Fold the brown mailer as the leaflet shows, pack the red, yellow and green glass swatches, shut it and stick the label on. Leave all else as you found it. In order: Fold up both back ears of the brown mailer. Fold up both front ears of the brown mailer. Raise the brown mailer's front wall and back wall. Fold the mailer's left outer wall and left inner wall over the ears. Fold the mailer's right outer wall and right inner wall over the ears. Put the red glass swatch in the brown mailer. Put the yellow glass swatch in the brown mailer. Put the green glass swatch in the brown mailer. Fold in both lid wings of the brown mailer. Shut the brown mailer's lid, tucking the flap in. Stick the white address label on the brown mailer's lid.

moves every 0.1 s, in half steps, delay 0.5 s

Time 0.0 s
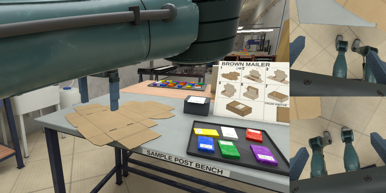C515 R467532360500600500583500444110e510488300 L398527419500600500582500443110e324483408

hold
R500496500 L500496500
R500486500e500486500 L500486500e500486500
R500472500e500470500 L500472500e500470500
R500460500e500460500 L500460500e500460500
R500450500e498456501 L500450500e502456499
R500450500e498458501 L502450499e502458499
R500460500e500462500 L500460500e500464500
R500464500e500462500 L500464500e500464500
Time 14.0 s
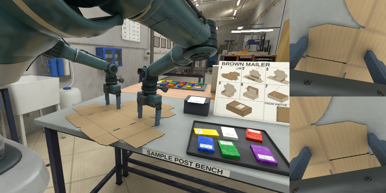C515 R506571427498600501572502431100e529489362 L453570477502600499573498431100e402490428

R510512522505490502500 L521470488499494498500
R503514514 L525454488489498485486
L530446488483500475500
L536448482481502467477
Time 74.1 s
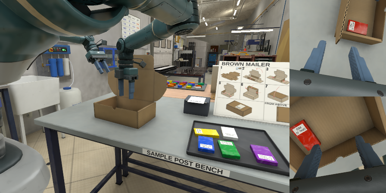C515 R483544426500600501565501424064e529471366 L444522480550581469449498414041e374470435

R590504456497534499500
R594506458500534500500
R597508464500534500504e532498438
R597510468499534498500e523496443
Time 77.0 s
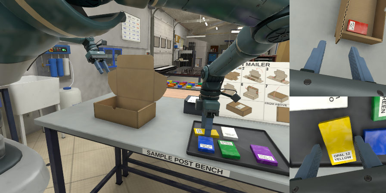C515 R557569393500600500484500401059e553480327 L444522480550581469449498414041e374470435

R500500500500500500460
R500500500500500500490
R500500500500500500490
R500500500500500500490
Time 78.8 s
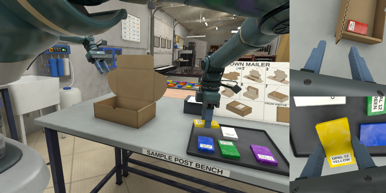C515 R555557394500600500487500401047e555474324 L444522480550581469449498414041e375470435

R404480538500462500500
R404484538500464500500
R407486543501464502500e465494568
R412488548501464502500e459494569
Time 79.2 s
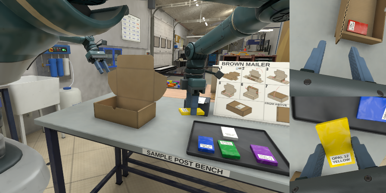C515 R537549398500600500511500401047e553471330 L444522480550581469449498414041e374471435

R415490553501464502500e454496570
R414496556500464500500
R417496561500464500500
R421498563500464500500
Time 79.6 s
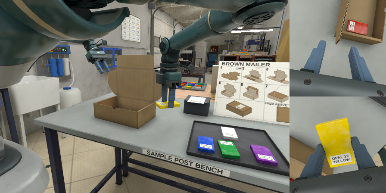C515 R516545407500600500538500408047e547470344 L444522480550581469449498414041e374471435

R422500565501462502500
R424504564503464501500
R431514557503470501500e425514550
R443528546502474499500e429518540
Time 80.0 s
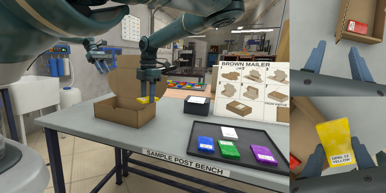C515 R497543419500600500562500422047e535470360 L444522480550581469449498414041e374471435

R469552527e453530522
R489574509501496502500e474542508
R501586502e484548500
R500584500
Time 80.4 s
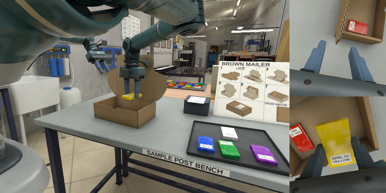C515 R481544433500600500581500441047e518474373 L444522480550581469449498414041e374471435

R500564500
R500540500
R502520499
R501510497500500500510
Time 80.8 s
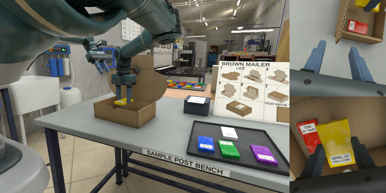C515 R475557438499600500586500449047e510482376 L444522480550581469449498414041e374470435

R500504500
hold
hold
hold
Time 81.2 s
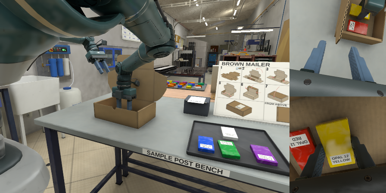C515 R475569438499600500586501449047e507488376 L444522480550581469449498414041e374470435

hold
hold
hold
hold
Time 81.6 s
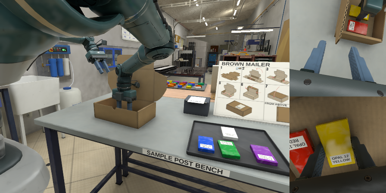C515 R475570438499600500586500449047e507489376 L444522480550581469449498414041e374470435

hold
R500482500
R500458500
R503430501
R502410499e523444501
R507404496499502498500e526438497
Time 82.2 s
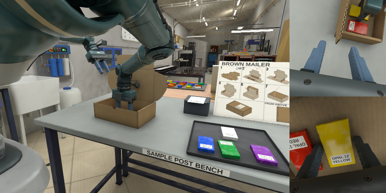C515 R475570438499600500586501449057e507489376 L444522480550581469449498414041e374471435

R515418487499506498505e534450487
R539448467500516500500e556466473
R565478449500528500504e573478459
R577498438498534501500e580486446
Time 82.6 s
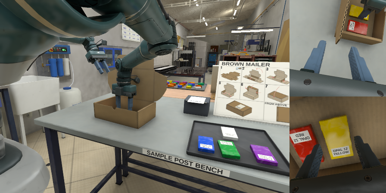C515 R475559438499600500586501449057e512481376 L444522480550581469449498414041e374470435

R580504434498534501504
R582504433500536500500
R582504433499536498504
R582504433497536499500
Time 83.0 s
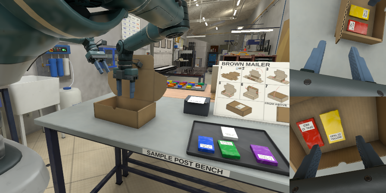C515 R481544433500600501581500441066e523472370 L444522480550581469449498414041e374471435

R580504434498534501504e553492426
R582504433498536501500e548490422
R580502434500536500505
R583504435499536498500
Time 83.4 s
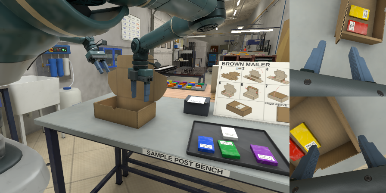C515 R498544418500600501562501422074e540471355 L444522480550581469449498414041e374470435

R582504433497536499504
R580504434498534501500
R582504433500534500504e521496415
R583504432499536498500e513494417
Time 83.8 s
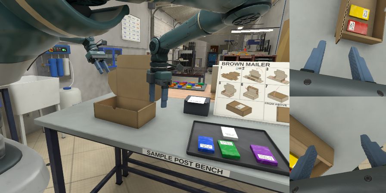C515 R516545403499600500539501408082e550469337 L444522480550581469449498414041e374470435

R582502433499536498504
R580504434500536500500
R577504438500534500500
R560502452500526500500
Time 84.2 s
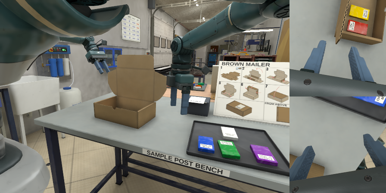C515 R533546389499600500513500401091e556469318 L444522480550581469449498414041e374470435

R540502468497516499500
R517502486497508499500
R505500497
hold
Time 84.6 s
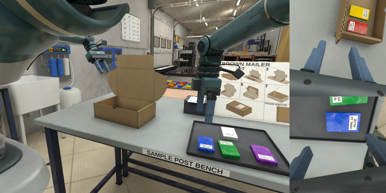C515 R551547374499600501486500401095e557470300 L444522480550581469449498414041e374470435

hold
R500500500
R500502500
R504514500
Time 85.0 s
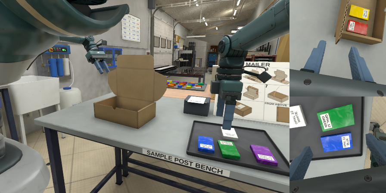C515 R558547368500600500475500403095e556470296 L444522480550581469449498414041e374470435

R511532499
R520558495502500499500
R527574494
R522572494e501514518
R514558497500498500500e501510522
R506544499
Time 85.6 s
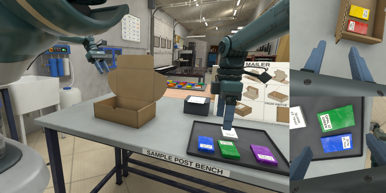C515 R559549368500600499475499403095e556471297 L444522480550581469449498414041e374470435

R500534500
R500518500
hold
hold
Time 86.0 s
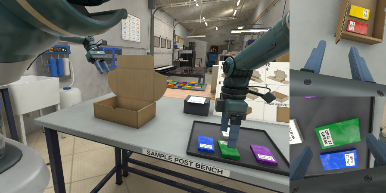C515 R563564367500600500475500403095e557474301 L444522480550581469449498414041e374470435

R500500500502500499460
R500500500500500500460
R500500500500500500460
R500500500500500500460
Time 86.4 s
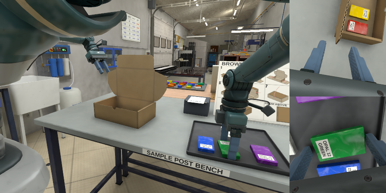C515 R564570366500600500476500403095e557476303 L444522480550581469449498414041e374470435

R500500500500500500490
R500500500500500500490
R500500500500500500490
hold
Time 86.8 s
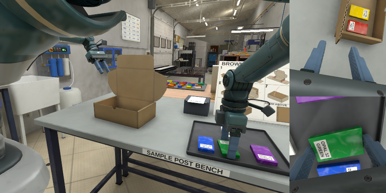C515 R564570367500600500476500403083e557476303 L444522480550581469449498414041e374470435

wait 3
R500484500
R500466500
R498444501
R492430507
R471440526500504500500
R449458543500506500500
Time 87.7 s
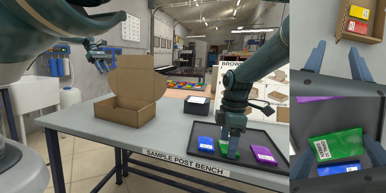C515 R564569366500600500476500403083e557475302 L444522480550581469449498414041e374470435

R430476556500506500500e503488554
R422484565500508500500
R418488567501510502500
R417488565501508502500
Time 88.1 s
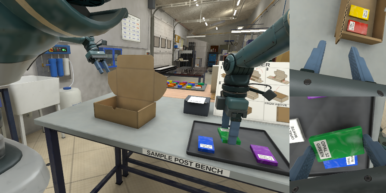C515 R561556369500600501474501403083e557472300 L444522480550581469449498414041e374470435

R418488567500508500500
R418488567500510500500
R420488566501510502500e477494582
R420488566501508502500
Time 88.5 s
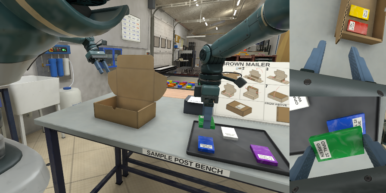C515 R545552382500600501469501405083e557471313 L444522480550581469449498414041e374470435

R418486567500508500500
R417488565500508500500
R418486567501508502500
R420488566501508502500e448496578
